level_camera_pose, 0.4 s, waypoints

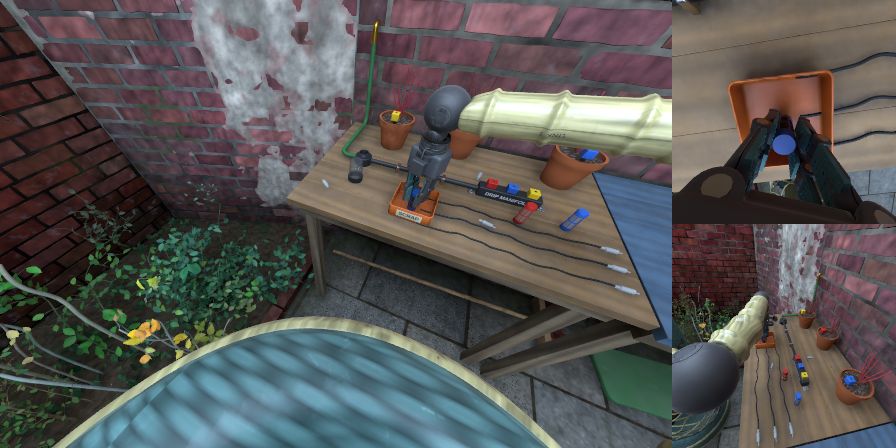R 224 423 472, 0 100 0, 64 0 -77, 24. Camera 479, 0 76 65, 100 0 0
R556606368500600500564500423024

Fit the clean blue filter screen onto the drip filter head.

R556605368500600500564500423044
